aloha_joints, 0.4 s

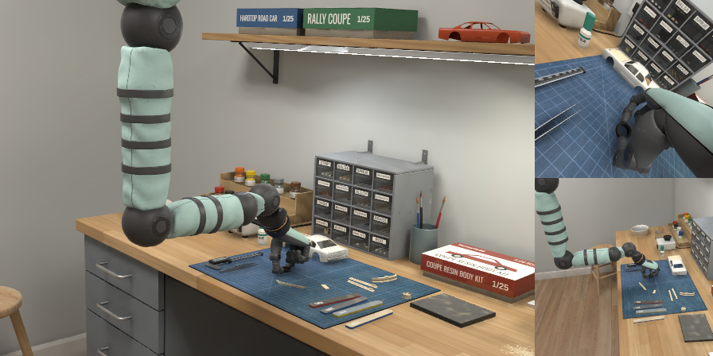R joints -4 -7 104 -7 -59 1, 423 64 0, 1 0 -100, 99 17 1, 12, tips 15 27 108, 22 63 109, 5 44 68, -11 40 60, -27 38 55. Torso joints 481. Base. Camera -735 -1189 581, 64 74 -20, 76 -65 3
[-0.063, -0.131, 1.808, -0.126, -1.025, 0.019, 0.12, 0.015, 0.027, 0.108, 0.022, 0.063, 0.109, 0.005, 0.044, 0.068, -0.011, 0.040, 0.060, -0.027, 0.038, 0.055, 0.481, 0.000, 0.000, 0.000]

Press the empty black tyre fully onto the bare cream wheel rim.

[-0.031, -0.125, 1.856, -0.112, -1.081, 0.027, 0.00, 0.016, 0.033, 0.106, 0.021, 0.056, 0.106, 0.005, 0.044, 0.064, -0.011, 0.041, 0.058, -0.027, 0.039, 0.052, 0.481, 0.000, 0.000, 0.000]
